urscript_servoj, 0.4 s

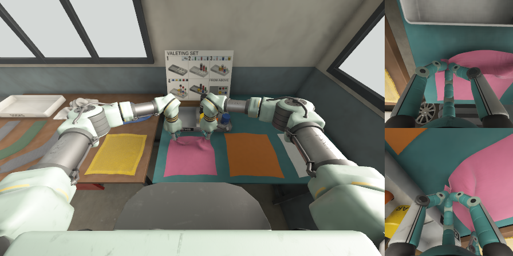R joints 78 19 -99 81 -126 90 96, 541 -85 57, 1 0 -100, -52 85 0, 0, tips 0 -8 146, 4 7 146, -4 1 145. L joints 74 22 -93 83 -133 96 -25, 536 98 57, 0 0 -100, 52 -85 0, 2, tips 0 7 147, 11 -6 147, -6 -4 147. Torso joints 442. Base. Head 0 50. Camera 105 0 653, 64 0 -77, 0 -100 0
servoj([1.3694, 0.3387, -1.7342, 1.4075, -2.1982, 1.5628, 1.6694]) # right
rq_move(255) # right
set_thumb([0.000, -0.008, 0.146]) # right
set_index([0.004, 0.007, 0.146]) # right
set_middle([-0.004, 0.001, 0.145]) # right
servoj([1.2995, 0.3820, -1.6170, 1.4441, -2.3189, 1.6688, -0.4380]) # left
rq_move(251) # left
set_thumb([0.000, 0.007, 0.147]) # left
set_index([0.011, -0.006, 0.147]) # left
set_middle([-0.006, -0.004, 0.147]) # left
set_torso([0.442])
set_base([0.000, 0.000, 0.0000])
set_head([-0.0011, 0.8714])

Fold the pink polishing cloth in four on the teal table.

servoj([1.4074, 0.4036, -1.7378, 1.6308, -2.3080, 1.5705, 1.8423]) # right
rq_move(205) # right
set_thumb([0.000, 0.015, 0.131]) # right
set_index([-0.021, -0.012, 0.124]) # right
set_middle([0.023, -0.013, 0.123]) # right
servoj([1.3293, 0.4477, -1.6234, 1.6691, -2.4202, 1.6859, -0.2775]) # left
rq_move(203) # left
set_thumb([0.000, -0.018, 0.130]) # left
set_index([-0.021, 0.012, 0.122]) # left
set_middle([0.022, 0.013, 0.122]) # left
set_head([-0.0021, 0.8713])
